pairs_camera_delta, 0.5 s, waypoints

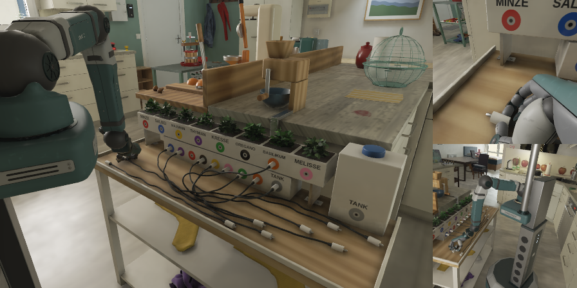R -378 67 1159, -51 60 62, 65 -21 73, 2, tips 18 33 106, 19 57 107, 7 44 72. Base. Camera 504, -1 -92 -39

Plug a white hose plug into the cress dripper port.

position x=+26 y=-73 z=-44 rotation rx=-3.9 ry=+4.8 rz=+6.3 grip=-2 thumb thumb_x=+2 thumb_y=+16 thumb_z=-8 index index_x=+3 index_y=-15 index_z=-9 middle middle_x=+0 middle_y=+0 middle_z=-6 | base forward=+0 left=+0 turn_left=+0.0
